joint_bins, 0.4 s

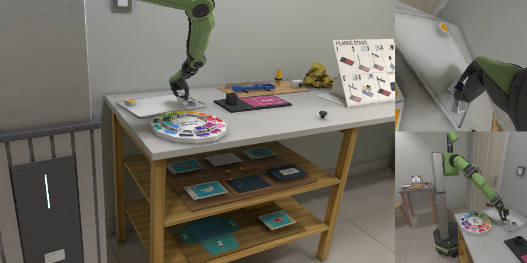R joints -48 82 74 14 53, 333 -621 49, 13 -32 -94, 93 37 0, 17, tips 15 24 124, 16 68 125, 6 44 65, -10 41 57. Torso joints 737. Base. Camera -940 90 488, 78 -49 -38, -51 -86 6

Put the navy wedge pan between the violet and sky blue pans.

126 132 127 131 132 6 128 128 128 128 128 128 128 129 127 128 129 127 128 128 128 128
